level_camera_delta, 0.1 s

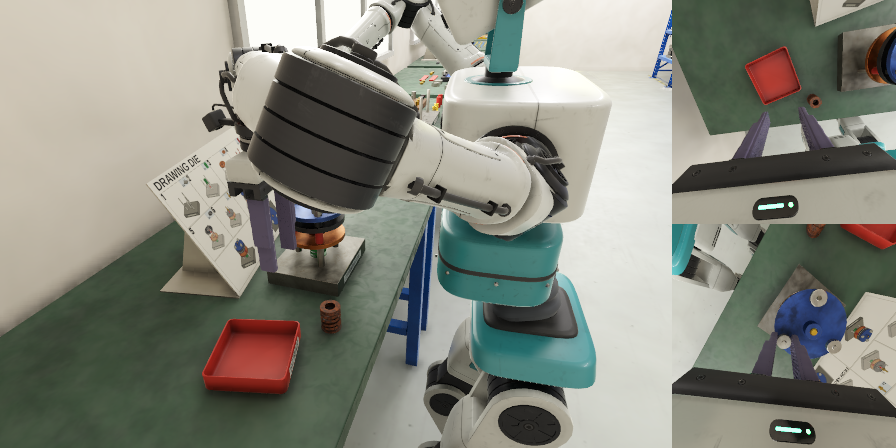R -25 377 867, 0 100 0, -99 0 -13, 25. L -102 328 537, 0 100 0, 35 0 94, 54. Base. Camera 1394, -2 47 88, 100 5 0

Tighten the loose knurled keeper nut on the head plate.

R500500500500513500476 L500500500 B500500500
